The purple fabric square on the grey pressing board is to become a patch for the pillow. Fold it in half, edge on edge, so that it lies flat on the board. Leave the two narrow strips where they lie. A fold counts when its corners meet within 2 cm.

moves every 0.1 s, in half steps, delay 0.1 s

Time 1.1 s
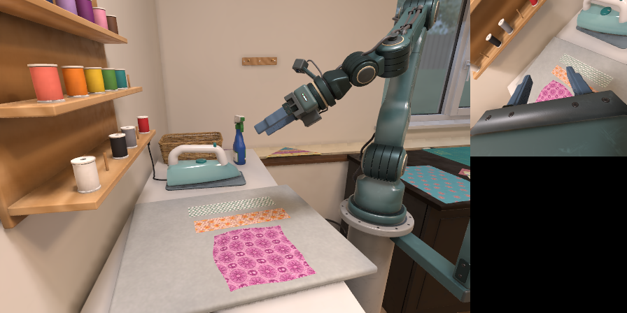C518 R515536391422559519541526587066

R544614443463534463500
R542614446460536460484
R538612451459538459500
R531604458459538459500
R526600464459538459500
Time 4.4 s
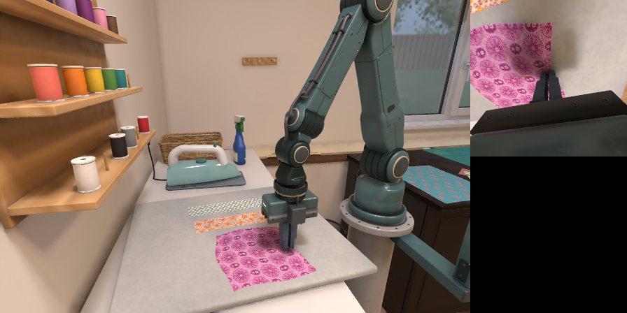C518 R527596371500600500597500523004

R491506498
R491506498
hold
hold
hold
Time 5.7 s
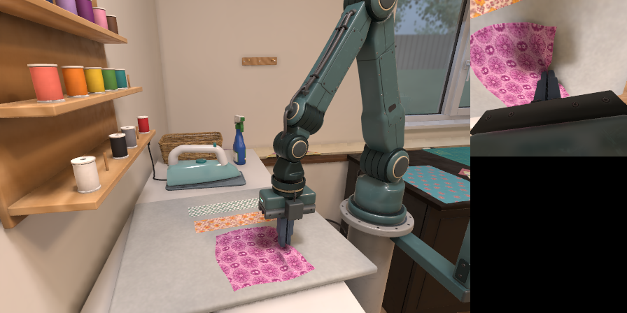C518 R525593371497600499597503523002

R468468491491500535500
R467478492493500536500
R467482492492500533500
R470488492492500527500
R477494493494500519500
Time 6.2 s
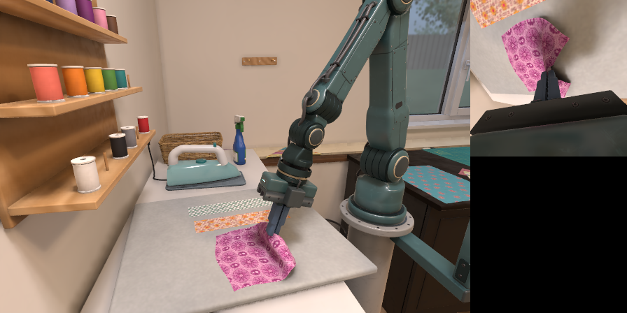C518 R517585369469595493592532522002

R487498497498500511500
R496500499
hold
hold
R491500498498500506500
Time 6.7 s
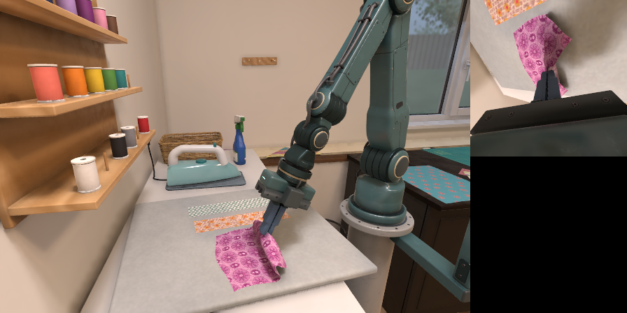C518 R514584368460591491589541521002

R481502497496498510500
R464508493496498510500
R454516489499498507500
R454526489499498504500
R468534494
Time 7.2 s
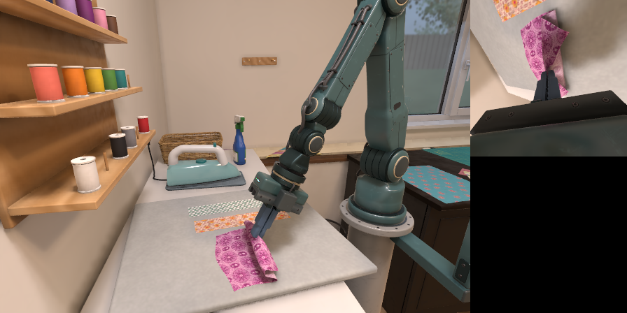C518 R508586367455589489586546521002

R483532496
R493526496
hold
R500506500
hold
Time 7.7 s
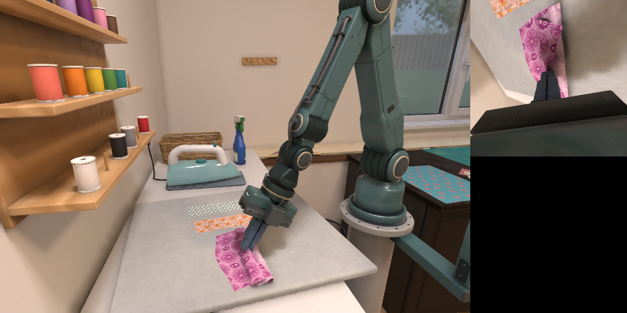C518 R503592366455588488586547522002

hold
R500500500500500500519
hold
hold
hold
R497492500
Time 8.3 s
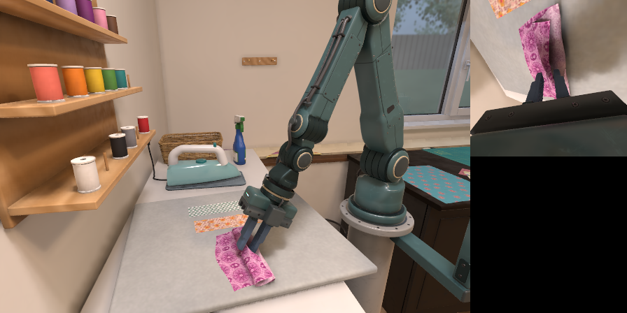C518 R503593366455588488586547522021

R493478499
R490456496497500500539
R491434498494500500500
R501418498490500502540
R513412501489500501530
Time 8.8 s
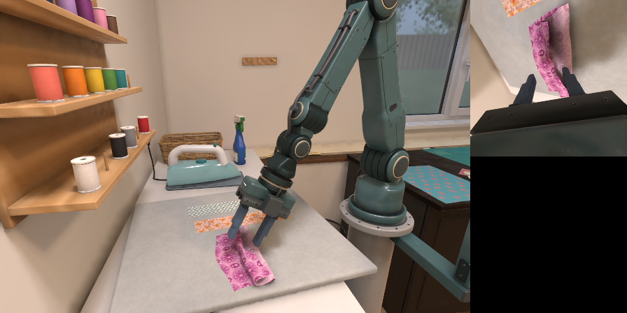C518 R502585365455588487586547521060

R521424503492500501500
R520444504494500500500
R514466502
hold
hold
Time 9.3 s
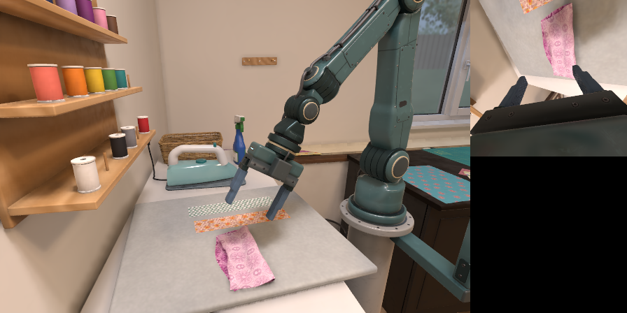C518 R506568366454587481585549518090

R500500500
hold
hold
hold
hold
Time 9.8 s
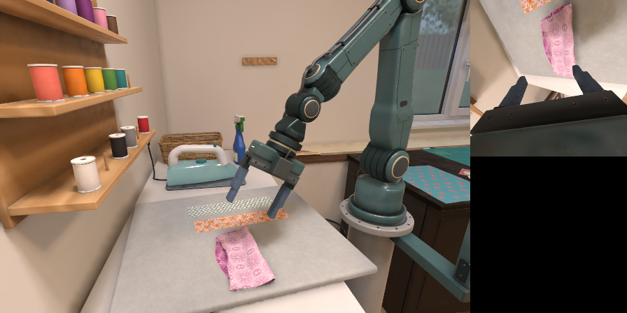C518 R506568366454587481585549518090

hold
hold
hold
hold
hold
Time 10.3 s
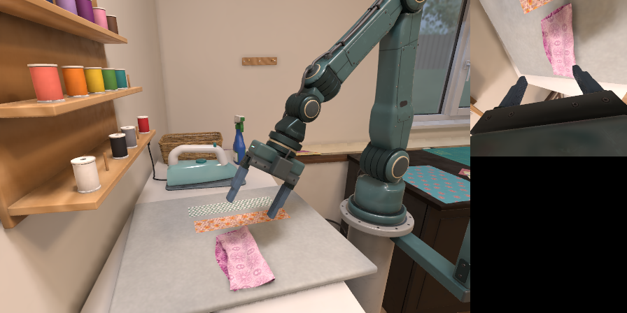C518 R506568366454587481585549518090

done
